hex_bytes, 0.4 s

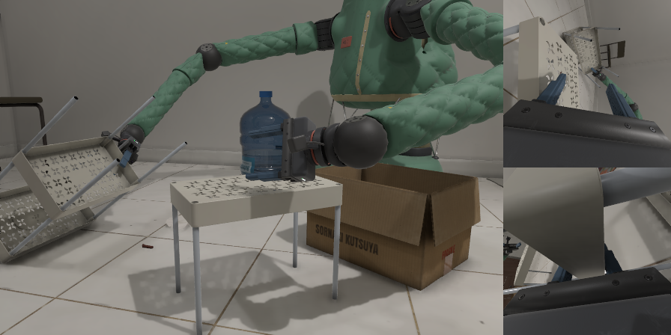R -448 229 1203, 3 42 -91, -77 59 25, 46. L 5 112 717, -84 18 50, 7 -90 43, 76. Camera 461, 0 19 98, 100 1 0

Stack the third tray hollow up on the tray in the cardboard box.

5A885099665580654EAC86D16594DF6CF82E5104F6
